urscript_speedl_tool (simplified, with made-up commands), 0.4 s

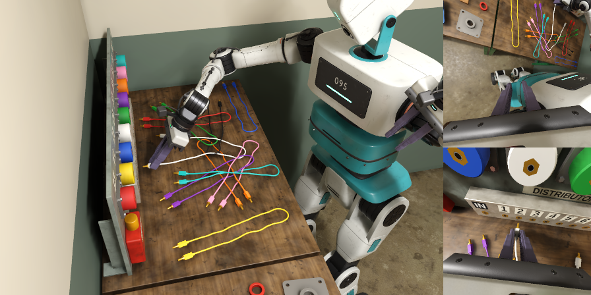R -220 883 948, -56 82 -13, -21 0 98, 14. L 421 614 742, -23 91 34, -48 -41 77, 28. Base. Camera 953, 0 65 76, 100 0 0

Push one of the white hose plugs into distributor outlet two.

right: speedl(in_tool([0.035, 0.000, 0.026, 0.00, 0.01, 0.00]), a=5)
right: rq_move(255)
left: speedl(in_tool([0.000, 0.000, 0.000, 0.00, 0.00, 0.00]), a=5)
left: rq_move(198)
set_base([0.000, 0.000, 0.000])
